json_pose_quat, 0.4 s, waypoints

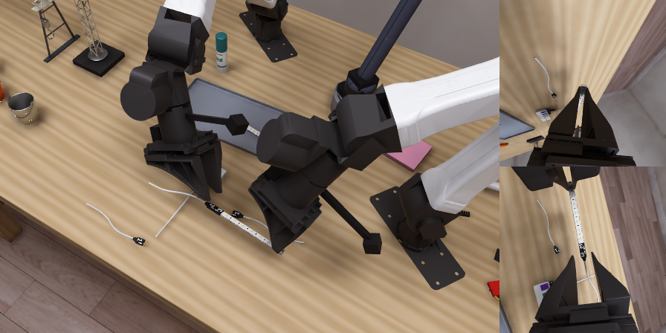R 375 126 98, 8 61 -79, 78 45 43, 30. L 312 253 80, 48 -10 -87, 80 46 39, 9. Camera 505 520 741, -26 -52 -81, -91 42 2
{"right": {"position": [0.375, 0.126, 0.098], "rotation": [0.106, -0.426, -0.844, -0.309], "gripper": 0.030}, "left": {"position": [0.312, 0.253, 0.080], "rotation": [0.238, 0.510, 0.822, 0.089], "gripper": 0.009}}

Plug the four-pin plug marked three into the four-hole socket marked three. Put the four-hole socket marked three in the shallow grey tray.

{"right": {"position": [0.396, 0.017, 0.122], "rotation": [0.121, -0.503, -0.801, -0.301]}, "left": {"position": [0.250, 0.175, 0.079], "rotation": [0.262, 0.507, 0.821, -0.006], "gripper": 0.000}}
